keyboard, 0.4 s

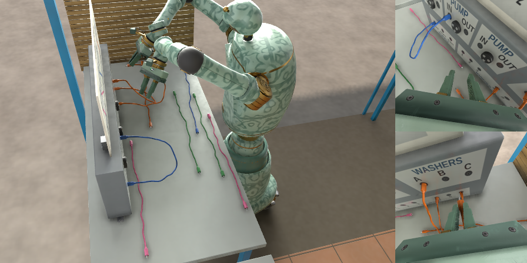R -283 940 1379, -62 77 -16, -25 0 97, 11. L -191 922 1125, -39 77 -50, -79 0 62, 31. Base. Camera 1157, 2 71 70, 100 -3 0

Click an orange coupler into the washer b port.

R> a16 f5 s33 x11
